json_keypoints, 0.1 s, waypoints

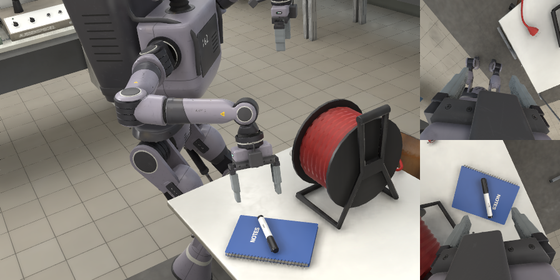R 419 -578 884, 13 -27 -95, -89 -46 1, 94. L 402 -28 1072, 0 0 -100, 0 -100 0, 94. Camera 696 -1616 1681, -30 81 -51, 95 28 -12
{"right": {"points": [403.8, -545.5, 998.7, 469.5, -552.1, 883.5, 368.6, -604.5, 885.1]}, "left": {"points": [402.5, -27.7, 1192.0, 402.5, -84.8, 1072.1, 402.4, 29.2, 1072.0]}}

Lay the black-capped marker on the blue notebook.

{"right": {"points": [396.3, -536.4, 1017.2, 461.5, -541.5, 901.6, 360.5, -593.8, 902.9]}, "left": {"points": [402.6, -27.8, 1192.0, 402.6, -84.9, 1072.0, 402.6, 29.1, 1072.0]}}
